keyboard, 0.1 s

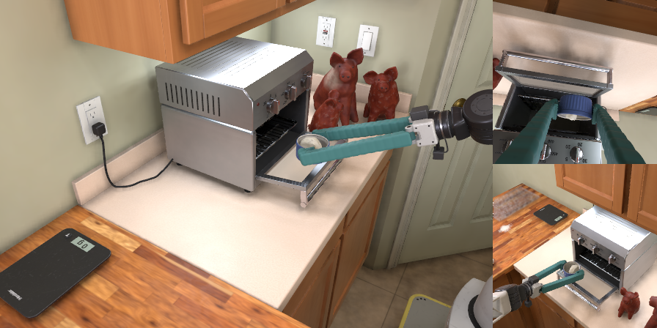R 184 572 935, -81 42 41, -45 -1 -89, 89. Camera 1641, 0 56 83, 100 0 0

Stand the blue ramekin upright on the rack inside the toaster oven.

> a4 f2 w20 e1 x8
